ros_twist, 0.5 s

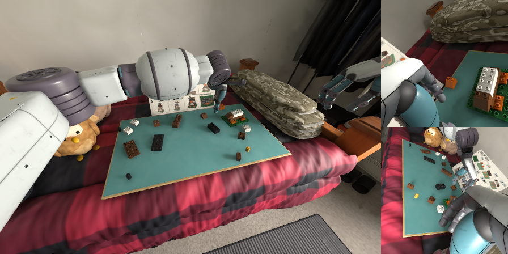R 549 -579 243, -1 0 -100, 50 87 -1, 45, tips 21 25 153, 34 91 155, 9 91 155. L 798 -242 112, 1 2 -100, -89 46 0, 27, tips 21 -25 153, 22 -91 155, 9 -55 93. Camera 263 -13 480, 73 -12 -68, -16 -99 0

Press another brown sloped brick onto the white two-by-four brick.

right_twist: {linear: {x: 0.000, y: 0.000, z: 0.000}, angular: {x: 0.00, y: 0.00, z: 0.00}}
right_gripper: {position: 0.046}
right_thumb: {thumb_x: 0.000, thumb_y: 0.000, thumb_z: 0.000}
right_index: {index_x: 0.000, index_y: 0.000, index_z: 0.000}
right_middle: {middle_x: 0.000, middle_y: 0.000, middle_z: 0.000}
left_twist: {linear: {x: 0.024, y: 0.065, z: -0.027}, angular: {x: 0.00, y: 0.01, z: -0.67}}
left_gripper: {position: 0.027}
left_thumb: {thumb_x: 0.000, thumb_y: 0.000, thumb_z: 0.000}
left_index: {index_x: 0.000, index_y: 0.000, index_z: 0.000}
left_middle: {middle_x: 0.000, middle_y: 0.000, middle_z: 0.000}
